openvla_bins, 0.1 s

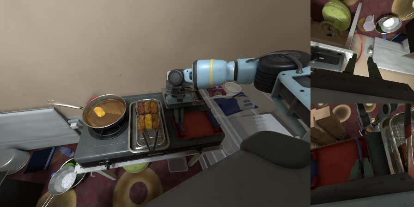R 119 81 557, 9 95 28, -99 12 -9, 11. L -391 400 385, -15 -7 99, -98 16 -14, 32. Base. Head -24 49. Camera 1144, 0 -66 -75

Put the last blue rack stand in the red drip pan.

127 124 126 128 128 128 51 128 128 128 128 128 128 74 128 128 128 128 128
